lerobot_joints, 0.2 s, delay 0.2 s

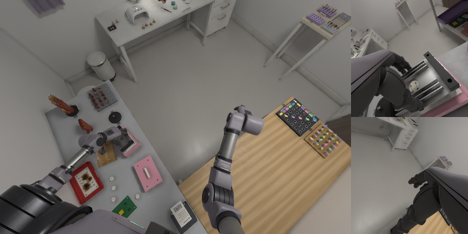R joints 20 -12 81 -12 -64 2, 597 -185 315, 0 0 -100, 100 0 0, 96, tips 15 -12 123, 26 105 124, 5 106 125, -16 106 122, -40 102 103. L joints -29 35 90 65 -30 -45, 264 437 136, 0 0 -100, -91 41 0, 73, tips 16 -2 125, 24 -90 126, 5 -90 126, -12 -43 56, -28 -40 51. Torso joints 745. Base. Camera 212 21 1052, 34 14 -93, 38 -93 0
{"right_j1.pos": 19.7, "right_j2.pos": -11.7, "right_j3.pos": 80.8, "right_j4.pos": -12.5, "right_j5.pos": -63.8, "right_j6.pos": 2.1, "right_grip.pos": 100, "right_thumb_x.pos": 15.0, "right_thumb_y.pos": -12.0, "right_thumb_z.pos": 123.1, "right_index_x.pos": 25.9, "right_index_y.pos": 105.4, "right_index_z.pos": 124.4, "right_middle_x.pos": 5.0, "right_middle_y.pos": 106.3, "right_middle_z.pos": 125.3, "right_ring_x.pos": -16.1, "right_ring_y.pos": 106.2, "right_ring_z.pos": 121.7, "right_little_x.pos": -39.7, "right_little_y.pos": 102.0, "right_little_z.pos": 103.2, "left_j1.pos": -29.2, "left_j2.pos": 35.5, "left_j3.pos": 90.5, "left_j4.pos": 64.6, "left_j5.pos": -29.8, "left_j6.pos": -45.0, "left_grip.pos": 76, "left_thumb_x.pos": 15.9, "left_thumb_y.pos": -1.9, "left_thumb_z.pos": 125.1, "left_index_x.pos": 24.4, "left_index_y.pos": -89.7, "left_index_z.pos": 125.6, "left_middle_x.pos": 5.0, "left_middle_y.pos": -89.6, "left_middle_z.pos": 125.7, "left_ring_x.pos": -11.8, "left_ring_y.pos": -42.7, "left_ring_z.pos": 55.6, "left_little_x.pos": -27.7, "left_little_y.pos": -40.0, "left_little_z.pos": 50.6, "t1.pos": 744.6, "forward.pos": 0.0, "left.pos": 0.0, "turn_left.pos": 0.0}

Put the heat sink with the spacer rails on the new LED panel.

{"right_j1.pos": 19.8, "right_j2.pos": -11.7, "right_j3.pos": 80.8, "right_j4.pos": -12.5, "right_j5.pos": -63.7, "right_j6.pos": 2.1, "right_grip.pos": 100, "right_thumb_x.pos": 15.0, "right_thumb_y.pos": -12.0, "right_thumb_z.pos": 123.1, "right_index_x.pos": 25.9, "right_index_y.pos": 105.4, "right_index_z.pos": 124.4, "right_middle_x.pos": 5.0, "right_middle_y.pos": 106.3, "right_middle_z.pos": 125.3, "right_ring_x.pos": -16.1, "right_ring_y.pos": 106.2, "right_ring_z.pos": 121.8, "right_little_x.pos": -39.7, "right_little_y.pos": 102.0, "right_little_z.pos": 103.2, "left_j1.pos": -28.6, "left_j2.pos": 35.4, "left_j3.pos": 89.9, "left_j4.pos": 64.8, "left_j5.pos": -30.1, "left_j6.pos": -45.4, "left_grip.pos": 60, "left_thumb_x.pos": 17.6, "left_thumb_y.pos": -27.9, "left_thumb_z.pos": 124.0, "left_index_x.pos": 23.4, "left_index_y.pos": -76.2, "left_index_z.pos": 125.6, "left_middle_x.pos": 5.0, "left_middle_y.pos": -76.1, "left_middle_z.pos": 124.2, "left_ring_x.pos": -11.7, "left_ring_y.pos": -42.8, "left_ring_z.pos": 55.6, "left_little_x.pos": -27.3, "left_little_y.pos": -39.3, "left_little_z.pos": 51.1, "t1.pos": 744.7, "forward.pos": -0.1, "left.pos": 0.1, "turn_left.pos": 0.0}
